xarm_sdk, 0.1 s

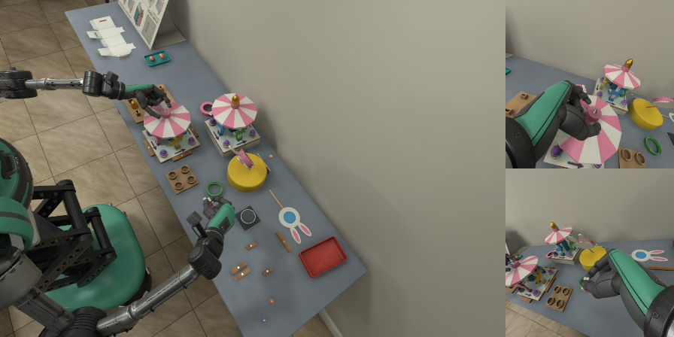R 520 -284 187, -2 80 -60, 100 2 -1, 0, tips 16 39 124, 17 55 125, 6 45 62, -10 42 56, -22 42 51. L 540 107 174, 38 -68 -63, -87 -49 -1, 29, tips 15 -16 124, 15 -77 125, 6 -44 74, -10 -40 66, -21 -39 59. Base. Camera 374 -568 950, 36 36 -86, 84 -53 13
right.set_servo_cartesian([519.5, -284.3, 187.2, -179.0, -52.8, 90.4])
right.set_gripper_position(0)
right.move_thumb(15.7, 38.9, 124.5)
right.move_index(16.7, 54.9, 125.3)
right.move_middle(6.3, 45.2, 62.3)
right.move_ring(-10.1, 42.4, 56.2)
right.move_little(-22.0, 42.0, 51.2)
left.set_servo_cartesian([540.2, 107.1, 173.7, -179.5, -51.3, -61.3])
left.set_gripper_position(256)
left.move_thumb(14.9, -16.3, 124.0)
left.move_index(14.9, -76.8, 125.2)
left.move_middle(6.5, -43.5, 74.0)
left.move_ring(-9.8, -40.0, 66.1)
left.move_little(-21.4, -39.2, 59.4)
base.move(0.0, 0.0, 0.0)

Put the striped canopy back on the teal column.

right.set_servo_cartesian([519.4, -284.2, 187.7, -179.0, -52.8, 90.4])
right.move_thumb(17.2, 49.7, 121.0)
right.move_index(18.3, 43.6, 121.2)
right.move_ring(-10.2, 42.6, 55.8)
right.move_little(-21.6, 42.1, 51.3)
left.set_servo_cartesian([531.9, 123.7, 194.6, -179.5, -51.3, -61.3])
left.set_gripper_position(257)
left.move_thumb(15.6, -16.4, 124.0)
left.move_index(14.9, -77.1, 125.2)
left.move_middle(5.7, -43.2, 73.6)
left.move_ring(-9.8, -39.9, 66.0)
left.move_little(-21.3, -39.3, 59.3)
